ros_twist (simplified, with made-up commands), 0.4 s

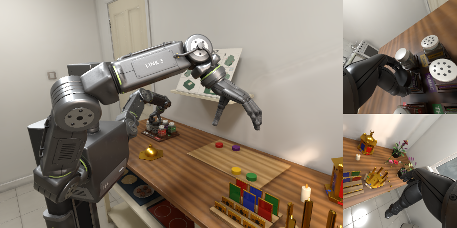R 567 -108 1299, 0 0 -100, 100 0 0, 81, tips 13 -10 103, 18 89 104, 3 90 105, -11 90 102, -24 88 86. L -5 806 953, -1 0 -100, 98 -19 -1, 53, tips 13 -6 105, 20 -72 106, 5 -72 106, -8 -33 55, -18 -33 50. Base. Camera 570 -663 1491, -28 92 -29, 96 28 -5

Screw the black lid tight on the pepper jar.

right_twist: {linear: {x: 0.001, y: 0.001, z: 0.000}, angular: {x: 0.00, y: 0.00, z: 0.00}}
right_gripper: {position: 0.081}
right_thumb: {thumb_x: 0.000, thumb_y: 0.000, thumb_z: 0.000}
right_index: {index_x: 0.000, index_y: 0.000, index_z: 0.000}
right_middle: {middle_x: 0.000, middle_y: 0.000, middle_z: 0.000}
right_ring: {ring_x: 0.000, ring_y: 0.000, ring_z: 0.000}
right_little: {little_x: 0.000, little_y: 0.000, little_z: 0.000}
left_twist: {linear: {x: 0.001, y: 0.000, z: -0.003}, angular: {x: 0.01, y: -0.02, z: -0.66}}
left_gripper: {position: 0.027}
left_thumb: {thumb_x: 0.000, thumb_y: -0.034, thumb_z: 0.000}
left_index: {index_x: 0.000, index_y: 0.039, index_z: 0.000}
left_middle: {middle_x: 0.000, middle_y: 0.027, middle_z: 0.000}
left_ring: {ring_x: 0.000, ring_y: 0.000, ring_z: 0.000}
left_little: {little_x: 0.000, little_y: 0.000, little_z: 0.000}
cmd_vel: {linear: {x: 0.000, y: 0.000}, angular: {z: 0.000}}
